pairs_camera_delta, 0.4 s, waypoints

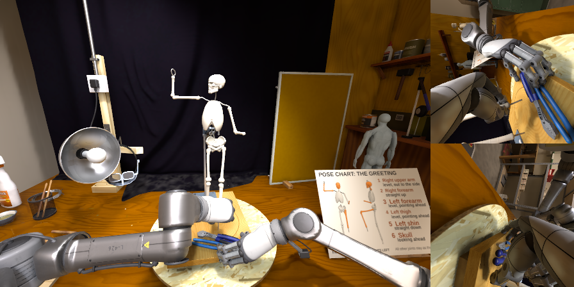R 62 329 563, -50 34 80, -76 27 -59, 87, tips 11 3 134, 28 110 133, 5 103 136, -11 100 132. L 12 241 586, -4 39 92, -100 3 -5, 0, tips 17 -44 134, 25 -57 136, 7 -49 133, -12 -49 130. Base. Head 0 15. Camera 541, 0 -96 -26

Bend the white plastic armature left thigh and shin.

R: position x=+2 y=+14 z=+22 rotation rx=+0.5 ry=+2.1 rz=+9.1 grip=-14 thumb thumb_x=+0 thumb_y=+3 thumb_z=+0 index index_x=-9 index_y=-32 index_z=+1 middle middle_x=+8 middle_y=-9 middle_z=+0 ring ring_x=+0 ring_y=+0 ring_z=+0 | L: position x=+8 y=+2 z=-18 rotation rx=+0.3 ry=+0.9 rz=+0.2 thumb thumb_x=+6 thumb_y=-42 thumb_z=-25 index index_x=-5 index_y=+25 index_z=-13 middle middle_x=-2 middle_y=+5 middle_z=-4 ring ring_x=+1 ring_y=+2 ring_z=-1
